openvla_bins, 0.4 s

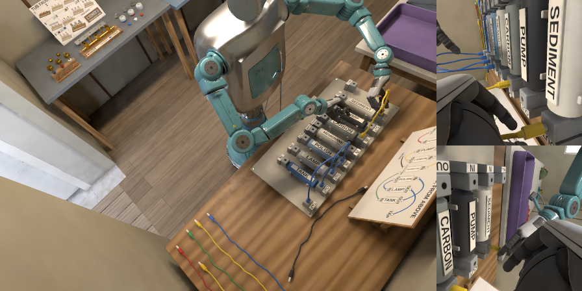R 539 -117 1068, 76 61 22, 55 -79 28, 18, tips 15 24 124, 16 70 125, 6 44 74. L 731 -165 1118, 56 81 19, 80 -59 12, 9, tips 15 -29 124, 16 -64 126, 6 -44 71. Base. Camera 1147, -20 -46 -87

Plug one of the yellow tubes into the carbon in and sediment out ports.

128 128 128 128 128 128 47 128 128 128 128 128 128 128 128 128 128 128 128 128 128 128 1 128 124 128 128 134 128 128 128 131 128 128 128
